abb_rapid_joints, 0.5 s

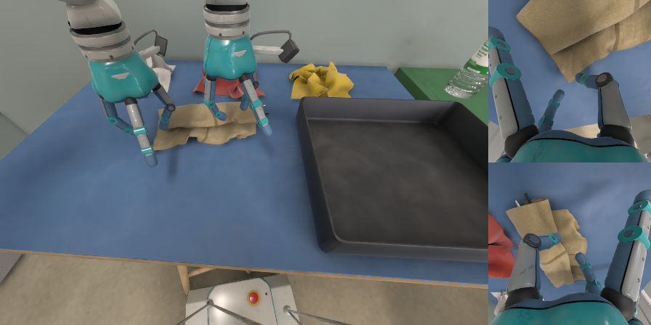R joints 81 22 -90 79 86 -71 -45, 451 -35 61, -1 0 -100, -49 87 0, 34, tips 0 -25 123, 96 0 109, 0 22 123, -96 0 109. L joints 71 36 -84 94 -104 75 -3, 434 120 50, 0 0 -100, 22 -97 0, 28, tips 0 21 123, 96 0 108, 0 -21 123, -96 0 108. Torso joints 491. Base. Head -9 52. Camera 151 -11 277, 61 -9 -79, -15 -99 0
T_ROB_R: MoveAbsJ [81.2,21.7,-90.4,79.4,86.0,-70.7,-44.8], vmax, fine, tool0;
T_ROB_R: g_MoveTo 34.1;
T_ROB_R: Set_thumb [0.0,-25.2,123.4];
T_ROB_R: Set_index [96.0,0.0,108.8];
T_ROB_R: Set_middle [0.0,22.3,123.4];
T_ROB_R: Set_ring [-96.0,0.0,108.8];
T_ROB_L: MoveAbsJ [71.1,35.9,-83.7,94.4,-104.0,74.8,-2.9], vmax, fine, tool0;
T_ROB_L: g_MoveTo 28.3;
T_ROB_L: Set_thumb [0.0,20.9,123.1];
T_ROB_L: Set_index [96.5,0.0,108.4];
T_ROB_L: Set_middle [0.0,-20.9,123.2];
T_ROB_L: Set_ring [-96.5,0.0,108.1];
Set_torso [490.6];
Set_base [0.0,0.0,0.0];
Set_head [-8.6,51.7];

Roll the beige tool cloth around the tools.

T_ROB_R: MoveAbsJ [80.0,24.2,-89.7,83.4,84.5,-71.0,-24.6], vmax, fine, tool0;
T_ROB_R: g_MoveTo 9.3;
T_ROB_R: Set_thumb [0.0,-17.2,120.0];
T_ROB_R: Set_index [93.8,0.0,110.5];
T_ROB_R: Set_middle [0.0,12.1,118.7];
T_ROB_R: Set_ring [-93.7,0.0,111.0];
T_ROB_L: MoveAbsJ [71.8,36.6,-84.5,95.6,-103.4,74.4,-13.1], vmax, fine, tool0;
T_ROB_L: g_MoveTo 28.4;
T_ROB_L: Set_thumb [0.0,21.0,123.1];
T_ROB_L: Set_index [95.8,0.0,108.8];
T_ROB_L: Set_middle [0.0,-20.6,123.3];
T_ROB_L: Set_ring [-96.4,0.0,108.2];
Set_base [0.1,0.0,0.0];
